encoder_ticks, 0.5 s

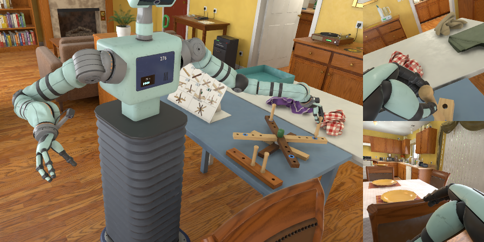R joints -47 37 41 144 47 -47 88, 272 -472 1112, 71 23 -66, 52 -81 28, 81, tips 13 -10 103, 18 89 104, 3 90 105. L joints 24 49 16 52 29 -63 91, 481 723 963, 45 1 -89, -3 -100 -2, 9, tips 12 -27 104, 21 -49 105, 6 -49 105. Torso joints 358. Base. Camera 932 -690 1606, -63 62 -47, 68 73 5
1513,2464,2519,3682,2583,1508,3047,81,13,-10,103,18,89,104,3,90,105,2320,2609,2230,2641,2382,1326,3086,9,12,-27,104,21,-49,105,6,-49,105,358,0,0,2048

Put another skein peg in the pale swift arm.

1513,2464,2519,3682,2583,1508,3047,81,13,-10,103,18,89,104,3,90,105,2332,2608,2222,2615,2378,1334,3077,0,14,-39,100,19,-42,103,5,-45,104,358,0,0,2048
